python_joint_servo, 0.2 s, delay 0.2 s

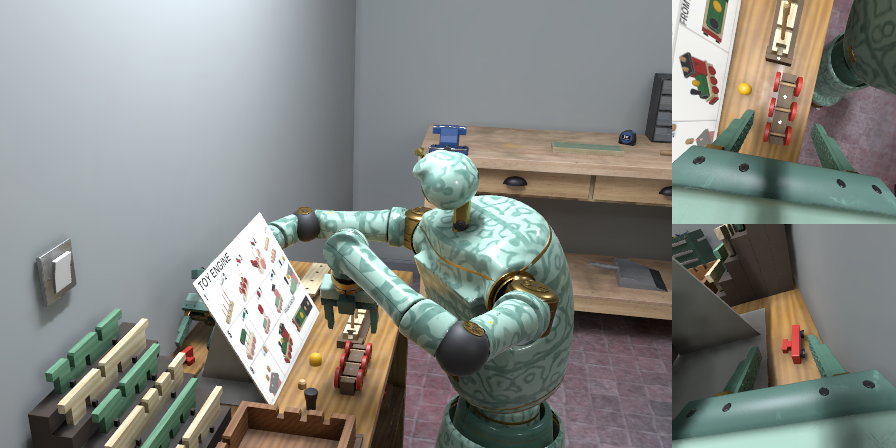R joints 111 33 -101 67 -45 32 -63, 778 -99 38, 49 75 -45, 83 -56 -1, 65. L joints 121 38 -75 106 -99 117 -87, 479 104 135, -19 -29 -94, -84 54 0, 80. Torso joints 126. Base. Camera 964 1309 843, -33 -88 -35, -94 35 1
right.servo_j([1.936, 0.578, -1.759, 1.176, -0.787, 0.550, -1.101])
right.gripper.move(0.065)
left.servo_j([2.105, 0.665, -1.303, 1.850, -1.735, 2.041, -1.524])
left.gripper.move(0.080)
torso.move(0.126)
base.move(0.000, 0.000, 0.000)

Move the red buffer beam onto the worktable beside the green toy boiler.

right.servo_j([1.888, 0.540, -1.736, 1.126, -0.783, 0.541, -1.134])
